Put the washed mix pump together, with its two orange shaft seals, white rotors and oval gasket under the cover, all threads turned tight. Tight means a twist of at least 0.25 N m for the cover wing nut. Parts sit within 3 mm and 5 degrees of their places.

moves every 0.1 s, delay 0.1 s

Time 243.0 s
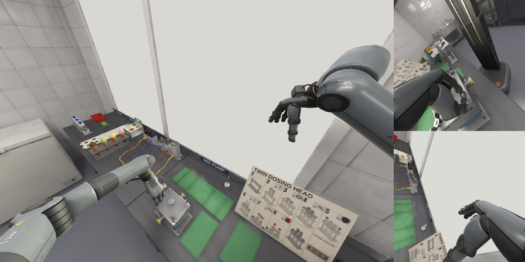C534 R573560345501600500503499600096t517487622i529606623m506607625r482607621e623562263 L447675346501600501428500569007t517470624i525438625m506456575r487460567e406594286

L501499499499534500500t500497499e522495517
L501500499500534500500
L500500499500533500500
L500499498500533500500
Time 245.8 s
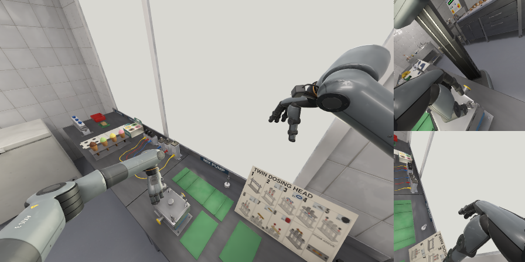C534 R573560345500600500503500600096t517487622i529606623m506607625r482607621e623562263 L447668345499600499454500589011t517473623i525434625m506456575r487460567e410588293

L499497500500467500500
L500497500501468500500
L500497500501468500500
L500498500500468500500e478496480
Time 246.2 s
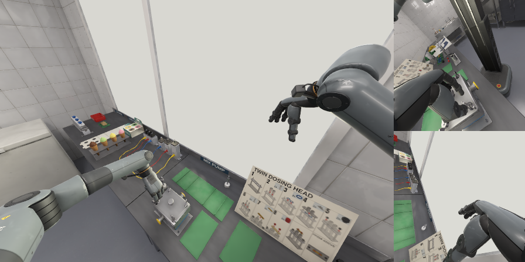C534 R573560345500600500503500600096t517487622i529606623m506607625r482607621e623562263 L447666345499600500418500557011t517473623i525434625m506456575r487460567e401587287

L499498500500468499500
L499499500501468499500
L498501500501468500500
L498502500500468500500e482490480
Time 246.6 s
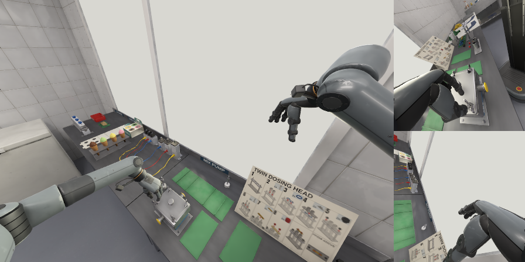C534 R573560345500600500503500600096t517487622i529606623m506607625r482607621e623562263 L447666345500600500401500512011t517473623i525434625m506456575r487460567e392585277

L498502500500468500500
L498502501500468501500
L498503500501468501500
L499503500501467500500
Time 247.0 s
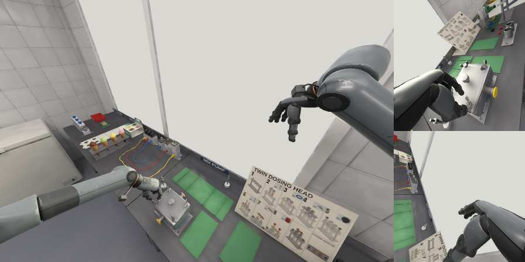C534 R573560345500600500503500600096t517487622i529606623m506607625r482607621e623562263 L446667346499600499406499465011t517473623i525434625m506456575r487460567e385581270

L499502500501468499500
L500502500501470500500
L500502499500471500500
L500502500501477500500
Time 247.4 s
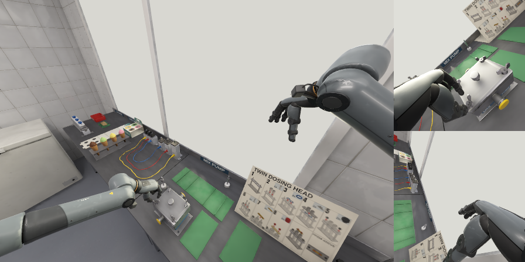C534 R573560345500600500503500600096t517487622i529606623m506607625r482607621e623562263 L445668346500600500432500427011t517473623i525434625m506456575r487460567e382582262

L499503501501484500500
L499502501500491500500
hold
hold
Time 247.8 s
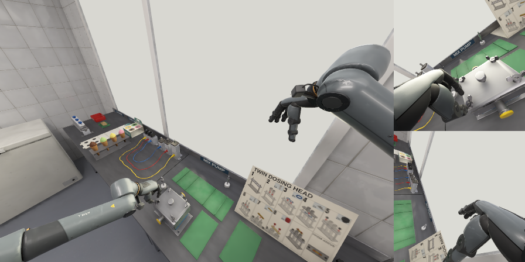C534 R573560345500600500503500600096t517487622i529606623m506607625r482607621e623562263 L445668346501600500449500414011t517473623i525434625m506456575r487460567e383589257

hold
L500507499500501500500
L500513498500502500500t500492498i499508498m500500499r500500499
L501515499t500498500i500502500m500500499r500500499
L501514500500503501500t501495499i500505499
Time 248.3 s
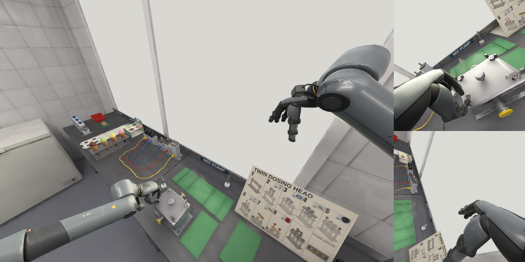C534 R573560345500600500503499600096t517487622i529606623m506607625r482607621e623562263 L445671346501600500447500415009t517471623i525436624m506456575r487460567e383591257

L501510500500514501500t502486496i499513495m500500498r500500498
L501504500500526500500t503475491i498523490m500500497r500500497
L499501500500531500500t502482494i499517493m500500497r500500497
L498501501500531500500t501492498i499508497m500500497r500500497e504475528
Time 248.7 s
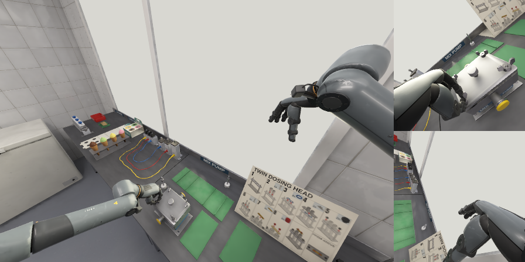C534 R573560345501600501503499600096t517487622i529606623m506607625r482607621e623562263 L446675346500600500431500428000t517462621i524444622m506456572r487460564e384586263

L498501501499531500500t501496499i500504499m500500497r500500497
L499501501499533500500t500499500i500501500m500500497r500500497
L500501501499534499500t500502501i500499501m500500497r500500497
L500501500500535499500t499504501i500497501m500500497r500499498
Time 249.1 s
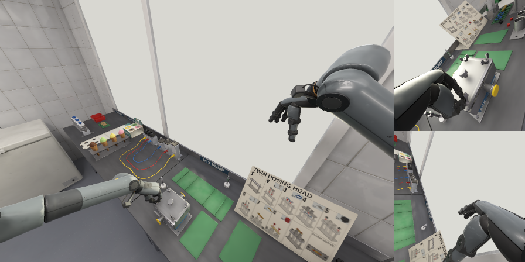C534 R573560345500600501503499600096t517487622i529606623m506607625r482607621e623562264 L445675346499600500406499466000t518461622i524444622m506456569r487460560e386581273

L500502500500535500500t498505501i500497501
L501502500499535500500t498505501i500497501m500500501r500499501
L501502500499534500500t498504501i500499501m500500503r500500502
L501502500499534500500t498504501m500500503r500500503e525505523
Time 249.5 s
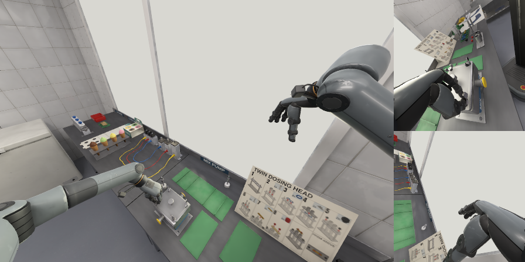C533 R573560345500600501503499600096t517487622i529606623m506607625r482607621e623562264 L446675346500600501403500523000t519463622i525440624m506456567r487459559e396587283

L500502500499534500500m500500503r500501503
L500502500500534500500m500500503r500501503
L501502500500534500500
L501502500499534501500t498504501m500500502r500500502
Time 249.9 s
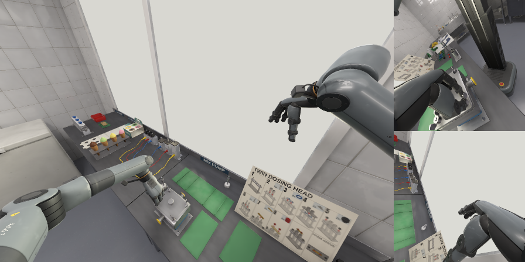C534 R573560345501600501503499600096t517487622i529606623m506607625r482607621e623562264 L447675346501600501421500562000t519464622i525439625m506456570r487460563e404588289

L501502500499534501500i500500499
L501501500500535500500m500500501e523498515
L501501500500535500500m500500501r500500501
L501502499500534501500t497502501i500502500
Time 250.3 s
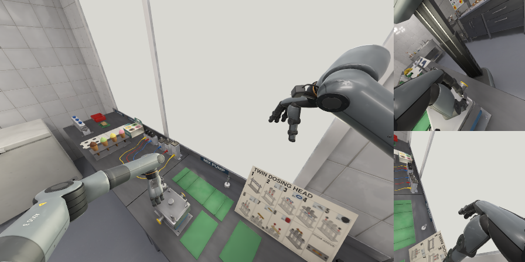C534 R573560345501600501503499600096t517487622i529606623m506607625r482607621e623562264 L447675345501600500461500592001t520464622i525438624m506456572r487460564e414588296

L501501499500534501500t497498500i499507499m500500499r500500499
L501501499500534500500t497495499i499509498m500500497r500500497
L501502499499535500500t497497499i500507498
L501502499499535500500t497499500i500505499m500500497r500500497e505496504
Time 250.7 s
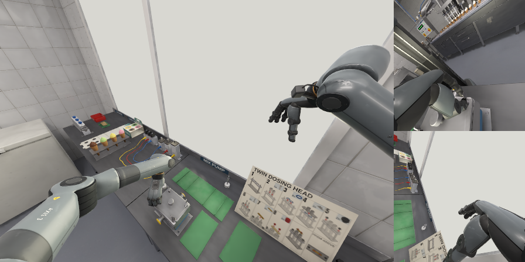C534 R573560345501600501503499600096t517487622i529606623m506607625r482607621e623562264 L446675345501600500510499600000t521464623i525438625m506456571r487460564e419587299

L501502499500535500500t496500500i500504499m500500497
L500502500500534500500t495501500i500503499m500500498r500499499
L500502500500524501500m500500501r500499500
Lt494502500i500503499m500500502r500500502
